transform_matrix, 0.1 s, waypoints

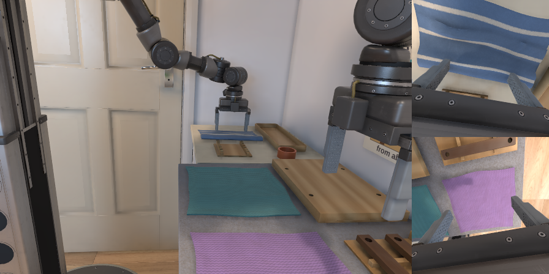R 519 -402 180, 0 0 -100, 0 -100 0, 110. L 538 338 45, 0 0 -100, 100 -9 0, 108. Base. Camera 267 -686 335, 15 94 -30, 99 -15 5
right matrix: 1.000 0.000 0.000 0.519 0.000 -1.000 0.001 -0.402 0.000 -0.001 -1.000 0.180; gripper: 0.110
left matrix: 0.087 0.996 -0.001 0.538 0.996 -0.087 0.001 0.338 0.001 -0.001 -1.000 0.045; gripper: 0.108
base: 0.000 0.000 0.000

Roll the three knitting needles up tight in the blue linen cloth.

right matrix: 1.000 0.000 0.000 0.520 0.000 -1.000 0.000 -0.401 0.000 0.000 -1.000 0.179
left matrix: 0.083 0.997 0.000 0.537 0.997 -0.083 -0.004 0.340 -0.004 0.001 -1.000 0.024
